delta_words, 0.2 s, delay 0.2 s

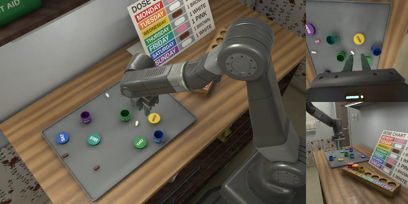R -48 907 616, 0 100 0, 74 0 -67, 23. Base. Camera 1856, -1 81 58, 100 2 0

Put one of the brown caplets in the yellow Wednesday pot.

R left 73 near 77 cw 4 B500500500
